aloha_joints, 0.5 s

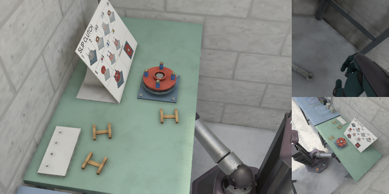R joints 42 76 14 97 49 -48 -15, 457 -316 98, 10 -10 -99, 20 -97 12, 13, tips 18 27 107, 17 66 108, 6 43 74, -10 40 66, -22 39 60. Torso joints 127. Base. Camera 360 815 1875, 12 -68 -73, -99 -17 0
[0.728, 1.327, 0.251, 1.695, 0.861, -0.838, -0.262, 0.13, 0.018, 0.027, 0.107, 0.017, 0.066, 0.108, 0.006, 0.043, 0.074, -0.010, 0.040, 0.066, -0.022, 0.039, 0.060, 0.127, 0.000, 0.000, 0.000]

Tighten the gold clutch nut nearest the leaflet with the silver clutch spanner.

[0.554, 1.503, 0.376, 1.230, 1.341, -0.832, -0.742, 0.13, 0.018, 0.027, 0.107, 0.017, 0.066, 0.108, 0.007, 0.043, 0.074, -0.010, 0.040, 0.065, -0.021, 0.039, 0.059, 0.127, 0.000, 0.000, 0.000]
